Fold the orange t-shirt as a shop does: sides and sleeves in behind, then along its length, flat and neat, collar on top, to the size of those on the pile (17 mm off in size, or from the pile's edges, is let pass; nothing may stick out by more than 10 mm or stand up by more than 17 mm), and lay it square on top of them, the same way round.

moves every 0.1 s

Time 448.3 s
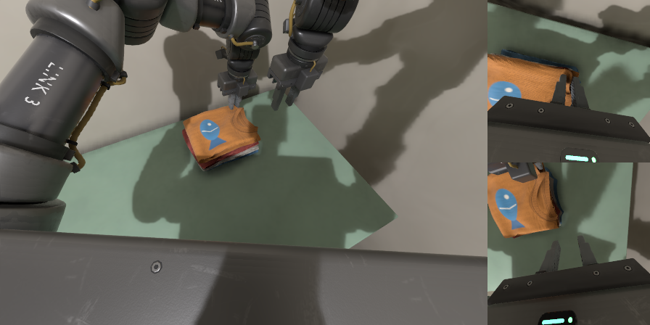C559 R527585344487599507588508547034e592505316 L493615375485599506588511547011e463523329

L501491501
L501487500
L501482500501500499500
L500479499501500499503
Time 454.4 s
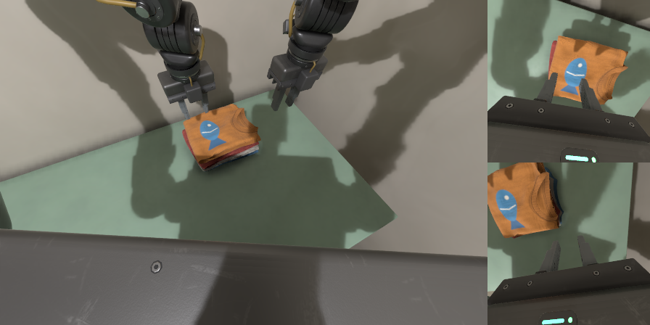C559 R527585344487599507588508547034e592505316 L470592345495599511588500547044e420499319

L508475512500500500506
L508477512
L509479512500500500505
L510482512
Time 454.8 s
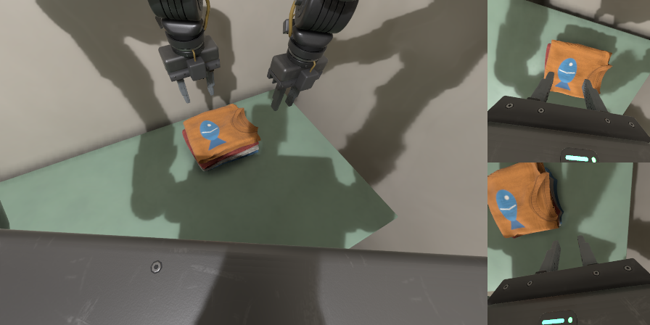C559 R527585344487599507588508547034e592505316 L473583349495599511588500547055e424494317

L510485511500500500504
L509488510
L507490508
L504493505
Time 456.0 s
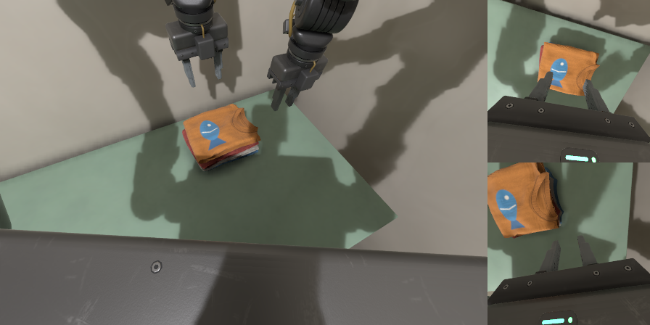C559 R526585344487599507588508547034e592505316 L478575355495599511588500547059e430492316

hold
hold
hold
hold
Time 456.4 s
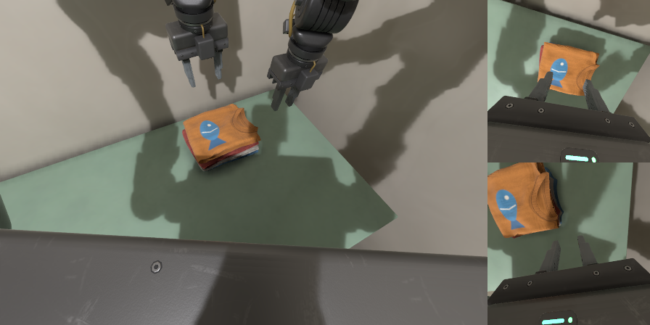C559 R526585344487599507588508547034e592505316 L478575355495599511588500547059e430492316

done
